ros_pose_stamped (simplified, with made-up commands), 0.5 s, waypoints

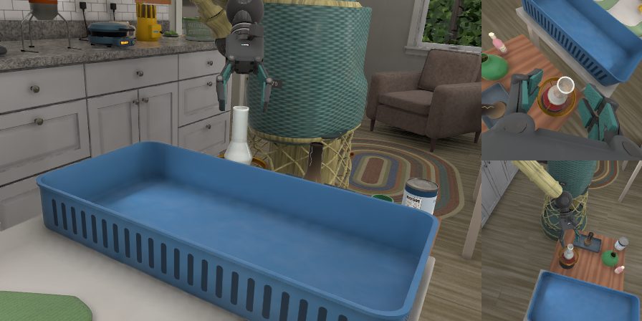R 684 162 255, 55 35 -76, 53 -85 -1, 75. Camera 1442 584 441, -82 -46 -35, -50 86 5
pose: {position: {x: 0.6840, y: 0.1622, z: 0.2545}, orientation: {x: -0.902, y: -0.258, z: -0.333, w: 0.098}}
gripper: {position: 0.0752}

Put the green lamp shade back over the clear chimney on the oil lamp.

pose: {position: {x: 0.6221, y: 0.2398, z: 0.2585}, orientation: {x: -0.886, y: -0.316, z: -0.320, w: 0.113}}
